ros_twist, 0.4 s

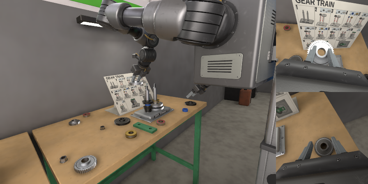R 456 -319 71, 71 0 -71, 0 -100 0, 62. L 591 105 241, 70 -6 -71, -9 -100 0, 36. Base. Camera -150 630 358, 79 -57 -22, -60 -80 -6

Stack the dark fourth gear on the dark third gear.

right_twist: {linear: {x: 0.000, y: 0.000, z: 0.000}, angular: {x: 0.00, y: 0.00, z: 0.00}}
right_gripper: {position: 0.062}
left_twist: {linear: {x: -0.095, y: -0.185, z: 0.015}, angular: {x: 0.00, y: 0.00, z: -0.05}}
left_gripper: {position: 0.000}
cmd_vel: {linear: {x: 0.000, y: 0.000}, angular: {z: 0.000}}
